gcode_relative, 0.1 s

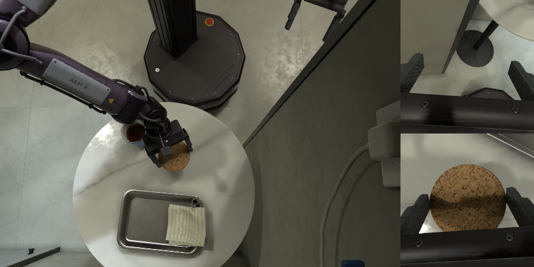R 377 -437 810, 45 -15 -88, -31 -95 0, 98. L 411 79 936, 27 -70 -66, -82 -53 22, 110. Camera 523 -452 1773, -14 12 -98, 70 71 -1

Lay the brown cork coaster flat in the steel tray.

T1 G91 G1 X8.2 Y-21.0 Z-0.3 A0.1 B0.0 C1.1 S88.0
